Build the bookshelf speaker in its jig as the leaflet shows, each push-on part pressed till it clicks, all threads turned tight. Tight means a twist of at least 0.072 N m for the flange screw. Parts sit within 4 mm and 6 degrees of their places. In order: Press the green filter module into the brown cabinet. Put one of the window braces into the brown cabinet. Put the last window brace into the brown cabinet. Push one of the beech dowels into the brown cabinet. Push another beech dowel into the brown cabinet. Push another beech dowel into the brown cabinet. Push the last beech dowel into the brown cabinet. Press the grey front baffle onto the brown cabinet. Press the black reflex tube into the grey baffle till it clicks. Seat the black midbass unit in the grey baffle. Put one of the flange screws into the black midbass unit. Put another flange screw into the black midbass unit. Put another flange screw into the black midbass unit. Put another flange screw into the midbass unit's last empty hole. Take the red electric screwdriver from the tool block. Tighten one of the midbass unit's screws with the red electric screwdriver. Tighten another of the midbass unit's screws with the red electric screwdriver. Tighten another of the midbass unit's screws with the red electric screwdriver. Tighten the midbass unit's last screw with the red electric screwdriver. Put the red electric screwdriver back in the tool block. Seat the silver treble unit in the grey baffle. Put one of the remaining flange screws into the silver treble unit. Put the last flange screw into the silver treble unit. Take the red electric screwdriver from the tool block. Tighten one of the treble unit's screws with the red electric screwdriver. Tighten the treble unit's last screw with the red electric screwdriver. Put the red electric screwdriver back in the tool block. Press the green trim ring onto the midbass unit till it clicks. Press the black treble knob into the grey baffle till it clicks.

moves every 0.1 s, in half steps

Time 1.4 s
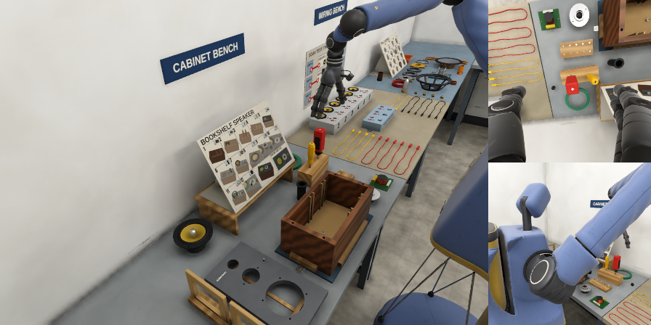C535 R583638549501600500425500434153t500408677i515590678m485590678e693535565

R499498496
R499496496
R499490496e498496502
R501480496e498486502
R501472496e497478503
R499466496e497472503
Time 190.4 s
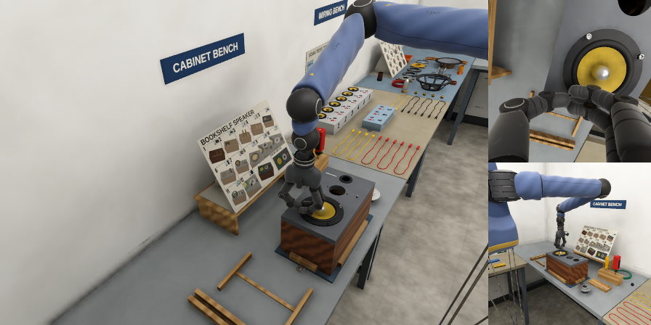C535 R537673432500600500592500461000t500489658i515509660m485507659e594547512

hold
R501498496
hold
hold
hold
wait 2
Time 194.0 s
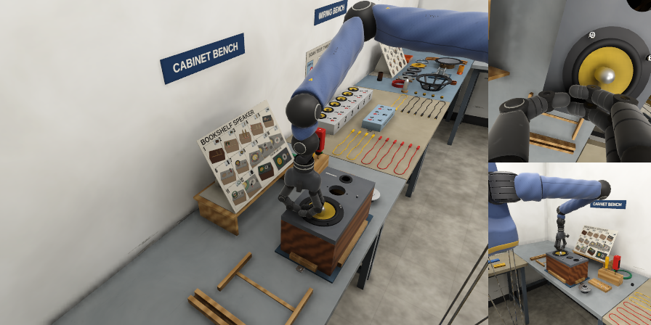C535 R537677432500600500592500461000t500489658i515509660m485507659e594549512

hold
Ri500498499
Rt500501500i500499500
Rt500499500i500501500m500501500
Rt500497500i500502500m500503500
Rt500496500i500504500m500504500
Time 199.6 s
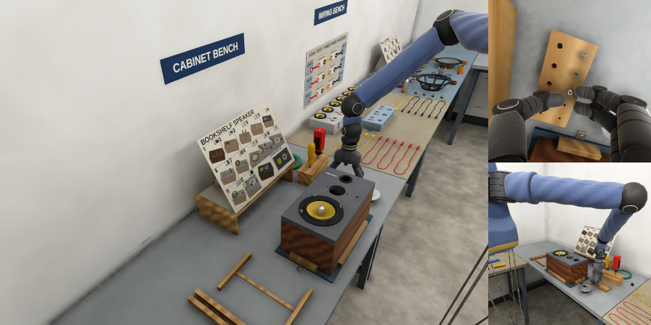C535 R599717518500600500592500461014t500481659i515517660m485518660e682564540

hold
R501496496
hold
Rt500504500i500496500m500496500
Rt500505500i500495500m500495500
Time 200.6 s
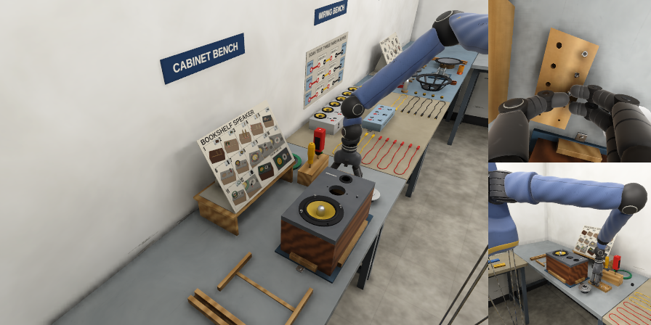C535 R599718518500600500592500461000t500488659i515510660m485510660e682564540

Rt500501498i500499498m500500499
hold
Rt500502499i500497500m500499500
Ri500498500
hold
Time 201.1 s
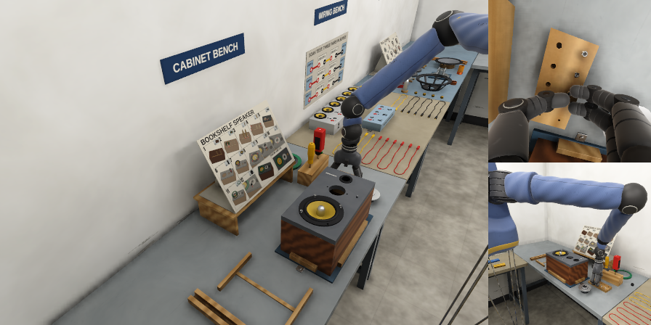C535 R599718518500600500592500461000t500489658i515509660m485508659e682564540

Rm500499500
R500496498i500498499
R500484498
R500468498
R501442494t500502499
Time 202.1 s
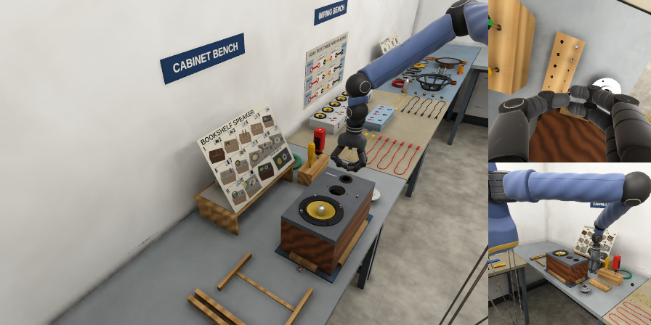C535 R599694512499600500592501461000t500489658i515509659m485508659e691555540

R486420418
R481428408i500497499
R478438401
R475444398
R470454393e411470499
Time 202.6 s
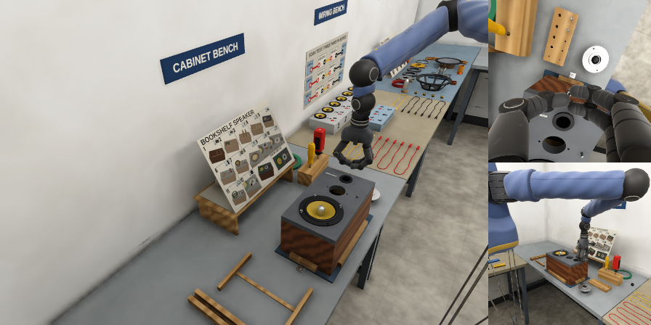C535 R594675490499600501592501461000t500489658i515509660m485508659e679551540

R466460391e401468497
R464464392e392476490
R461468394e391482485
R457472395e388482481
R453472397
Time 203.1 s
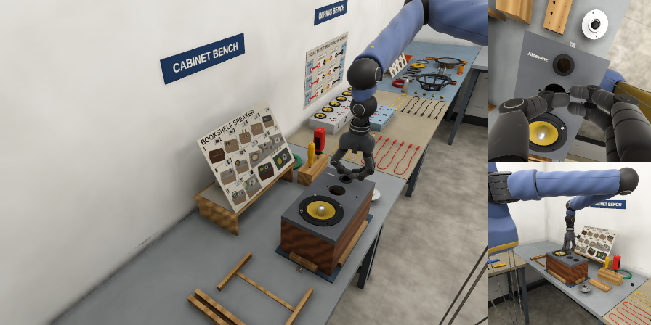C535 R584665462500600501592501461000t500489658i515509660m485508659e648544537

R449474398t500502500m500499500
R446476399i500498499e387486462
R444478401t500501500e384484452
R442482403t500501499e389488449
R437494406e396502446
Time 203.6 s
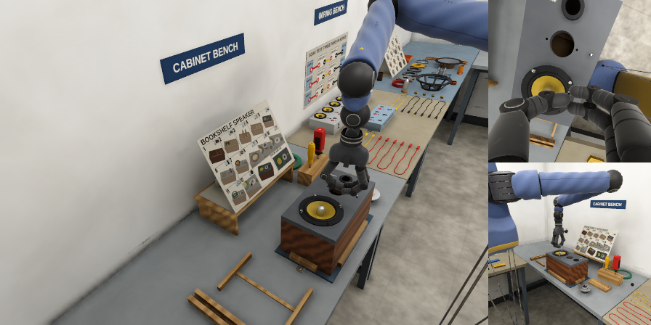C535 R568659434500600501592500461000t500489658i515509660m485507659e613539523

R436510412t500502499i500497499e402510443
R448532426e414498445
R460548447e434498456
R477554470m500499500e464524476
R492552488e490540496
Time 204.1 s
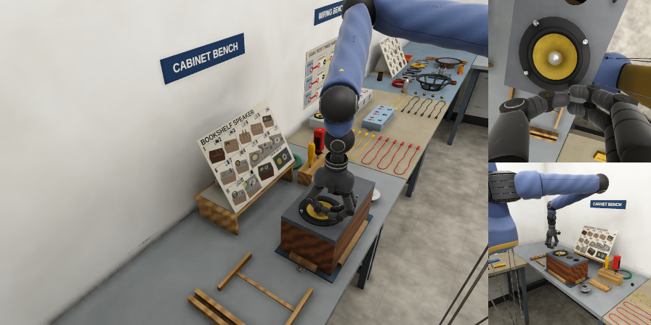C535 R555668417501600501592500461000t500489659i515509660m485506659e590540509

R503532496e505532507
R502508500t500503499e507510507
hold
hold
hold
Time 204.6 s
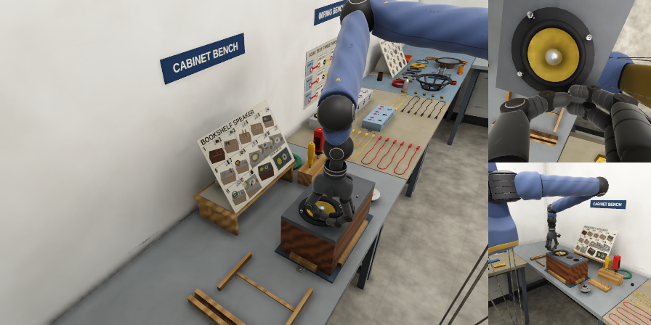C535 R555673417500600500592500461000t500490659i515509660m485506659e589544509

hold
R497500495
R495502493
hold
hold
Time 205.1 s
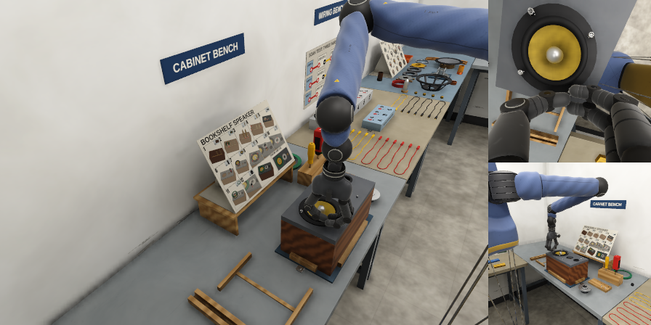C535 R554673417500600500592500461000t500490659i515509660m485506659e589544508

R501498496
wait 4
R503498496
hold
hold
hold
R500498498
R500500498
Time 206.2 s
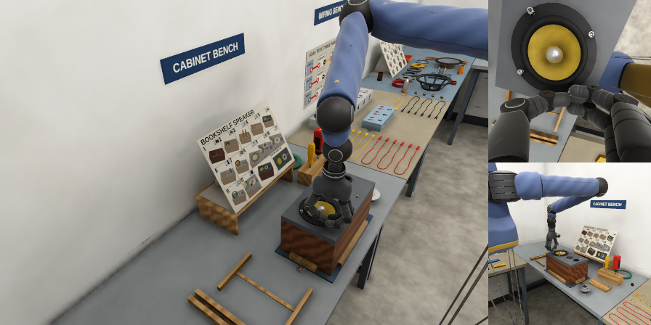C535 R554674417500600500592500461000t500490659i515509660m485506659e589544508

R502506498
R502508498
R500506498
hold
hold
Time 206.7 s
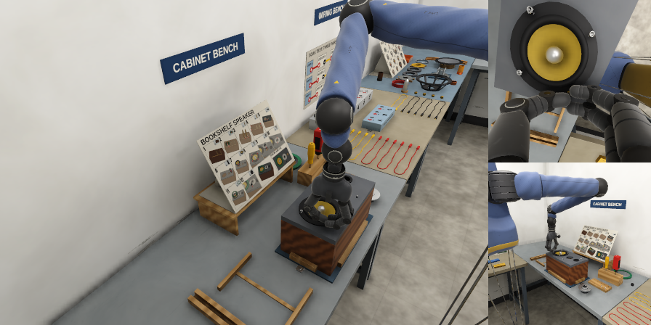C535 R554674417500600500592500461000t500490658i515509659m485506659e589545508

R503498496
R503492496
hold
hold
hold
R504494499
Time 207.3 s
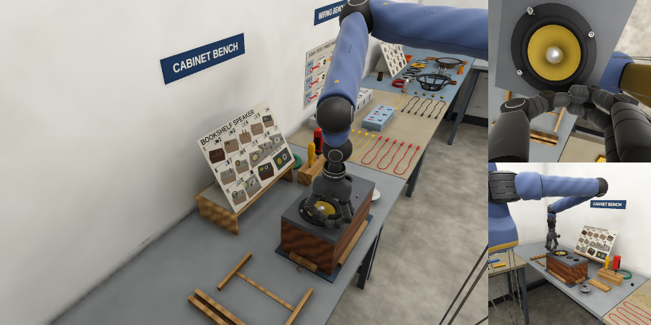C535 R554674417500600500592500461000t500490659i515509660m485506659e589545508

R506494499
R504496499
hold
hold
R497498495
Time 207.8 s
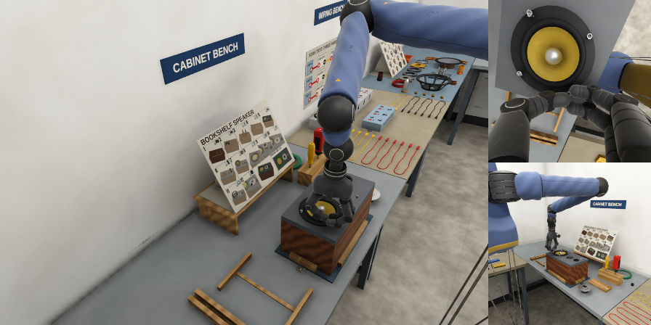C535 R555673417500600500592500461000t500490659i515509660m485506659e590544509

R495500495
hold
hold
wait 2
R502500498
R502504498
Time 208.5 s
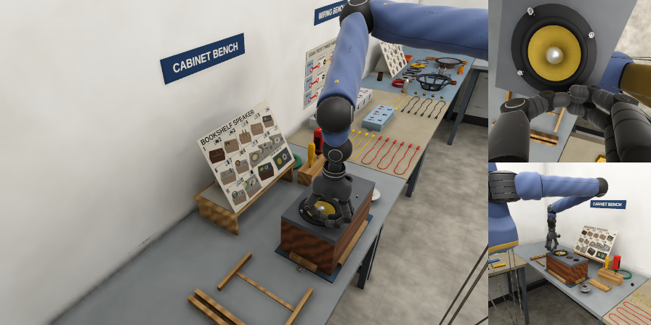C535 R554674417500600500592500461000t500490659i515509660m485506659e589545508

R501508496
R501506496
hold
hold
hold
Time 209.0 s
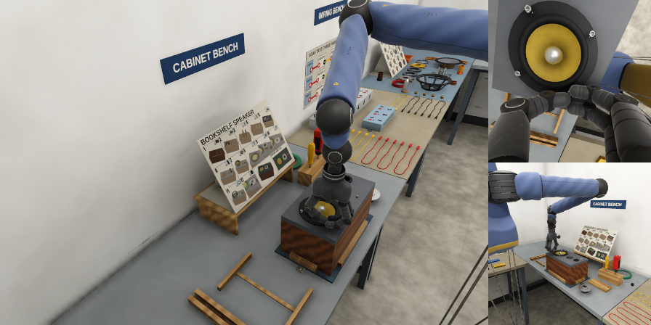C535 R554675417500600500592500461000t500490659i515509660m485506659e589546508

R500500498
R500502498
R502506498
R504508499
hold
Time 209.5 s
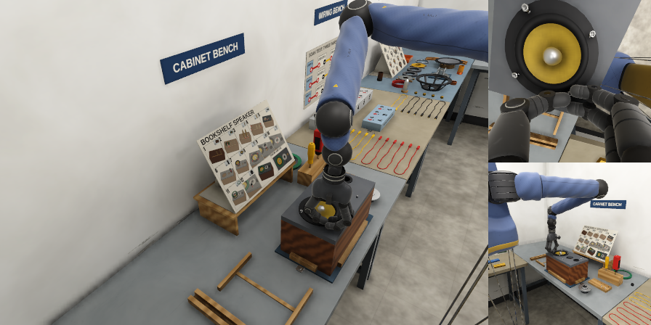C535 R555677417500600500592500461000t500490659i515510660m485506659e589547508

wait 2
Rt500501499i500497499
Rt500500501i500499500
Rt500498500i500502500m500502500
Rt500497500i500503500m500503500
Rt500495500i500505500m500505500
Rt500493500i500508500m500509501
Ri500505500m500508501
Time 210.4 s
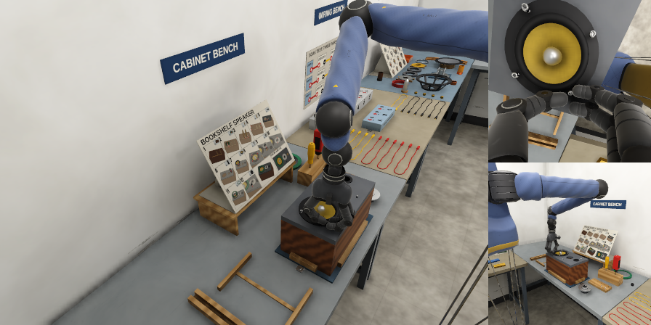C535 R555677417500600500592500461006t500484659i515515661m485511659e589547508

hold
Rm500503500
hold
hold
Ri500500499
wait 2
Rt500500499
R502484498t500492499i500508500m500508500
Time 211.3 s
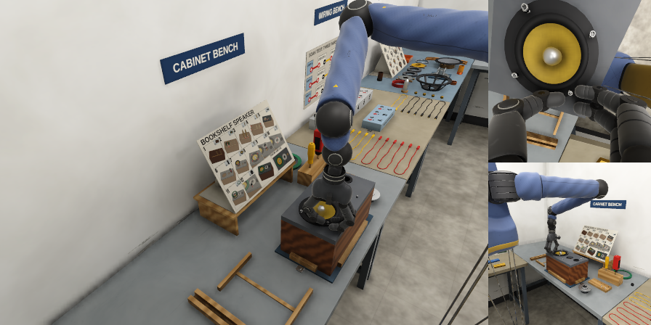C535 R555677417500600500592500461014t500481659i515517660m485517660e589547508

R502460502t500483501i500517500m500517500
R505440521500502500500t500483503i500517503m500518503e535454522
R508434548i500512503m500512503e560448539
R514442573500504500500e582458553
R516456594500504500500e601472562
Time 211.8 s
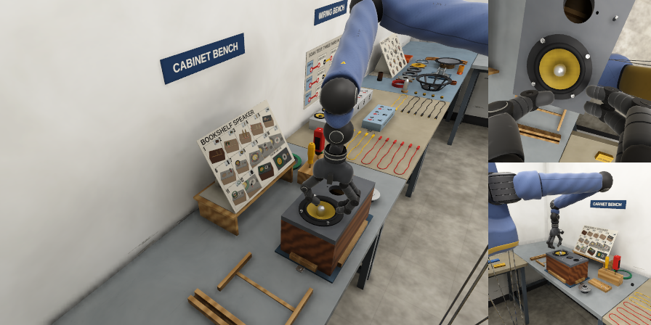C535 R556665425499600500592501460050t500463661i515535662m485536663e601537516

R517472604500506498500e605484561
R516480608500506498500e606492555
R516480608500504500500e609492549
R518482607502504500500
R518482607502506500500
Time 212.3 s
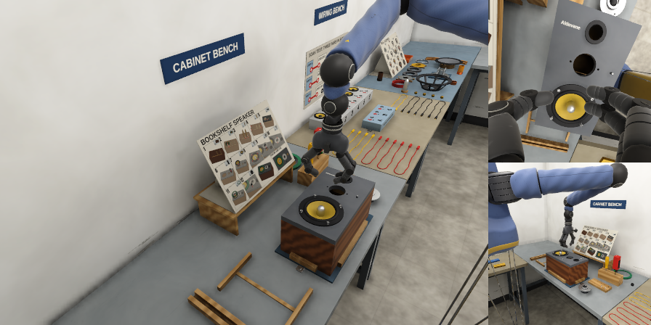C535 R561658456500600499590500456052t500462661i515536663m485536663e629533530

R518482609502506500500
R518482609502506500500e591498524
R516482608502506500500e584496518
R516482608502506498500e582502518
R518484609502504498500e579506516
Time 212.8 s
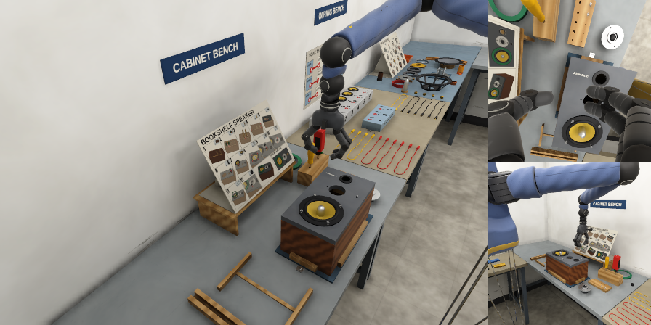C535 R565654486500600499587500451052t500462661i515536663m485536663e654533537

R518482609502504500500e571506510
R518480607502506500500e566502507
R518482607502506500500
R518482609502506500500
R518482609502506500500
